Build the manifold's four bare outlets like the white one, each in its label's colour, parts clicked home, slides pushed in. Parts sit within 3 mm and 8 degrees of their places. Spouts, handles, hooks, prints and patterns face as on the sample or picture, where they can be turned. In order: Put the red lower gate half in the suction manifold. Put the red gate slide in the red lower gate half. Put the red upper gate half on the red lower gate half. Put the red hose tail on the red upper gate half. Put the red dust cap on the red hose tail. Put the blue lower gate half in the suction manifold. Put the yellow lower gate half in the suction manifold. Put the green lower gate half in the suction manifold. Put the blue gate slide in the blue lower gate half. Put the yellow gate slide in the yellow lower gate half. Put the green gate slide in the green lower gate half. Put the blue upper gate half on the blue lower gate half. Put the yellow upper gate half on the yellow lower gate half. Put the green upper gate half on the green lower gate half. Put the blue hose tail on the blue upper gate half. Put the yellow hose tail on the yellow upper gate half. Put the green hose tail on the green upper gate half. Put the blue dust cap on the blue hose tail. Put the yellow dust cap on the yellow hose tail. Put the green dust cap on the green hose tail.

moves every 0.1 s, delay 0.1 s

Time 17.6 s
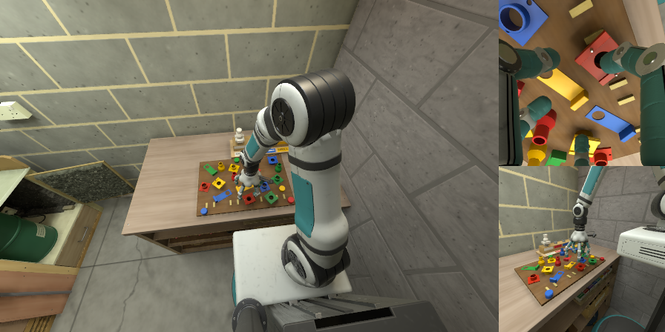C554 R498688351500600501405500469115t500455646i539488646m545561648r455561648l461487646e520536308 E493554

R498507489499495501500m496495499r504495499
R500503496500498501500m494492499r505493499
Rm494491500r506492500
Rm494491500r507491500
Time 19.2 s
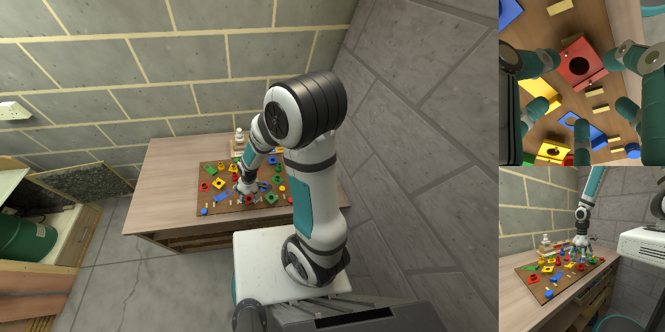C554 R496691347500600500408500461074t500455646i543486646m526537647r474536646l457486647e519537308 E493554

hold
R501500499
hold
R501504499
R502510500
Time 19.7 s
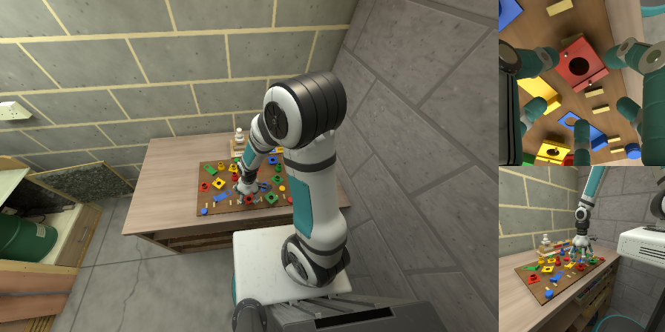C554 R496692347500600500408500461075t500454647i544486647m527537647r473537646l456486647e518537309 E493554

R502514500500499500500
R501516500
R501516499500499500500
R501515499
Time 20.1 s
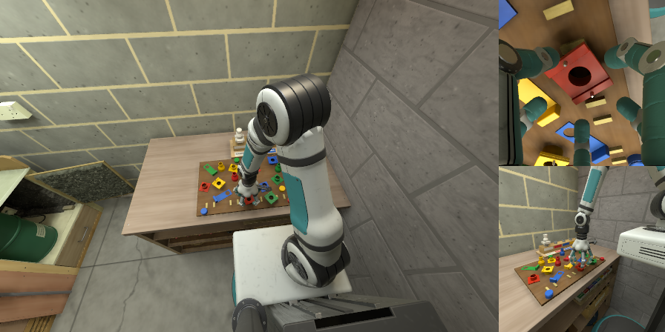C554 R497699347500600500408500460075t500454647i544486647m527537647r473537646l456486647e515542315 E493554

R501513499
R501511499
R501507499
hold
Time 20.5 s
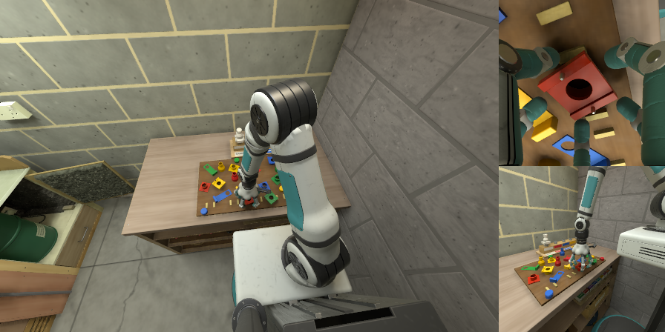C554 R496704347500600500408500460075t500454647i544486647m527537647r473537646l456486647e513545319 E493554

hold
Ri499500500m500499500l501500500
Rt500504500i496501500m498497500r502497500l504501500
Rt500505500i495501500m497496500r503496500l505502500
Rt500505500i495502500m497496500l505502500
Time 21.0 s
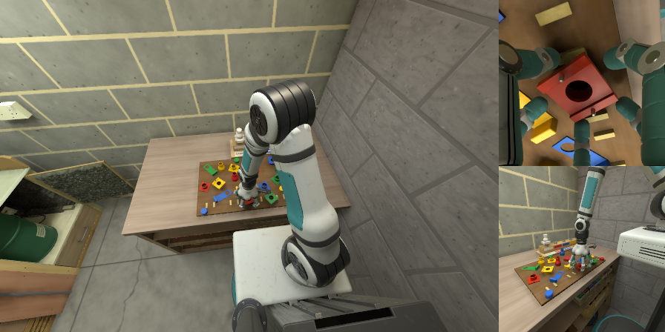C554 R496704347500600500408500460070t500457647i541487647m525535647r475535646l459487647e513545319 E493554

Rt500505500i495502500m497496500r503496500l505502500
Rt500505500i495502500m497496500r503496500l505502500
Rt500501500i495501500m497496500l505502500
Rt500499500i495501500m500500499r499500500l505502500
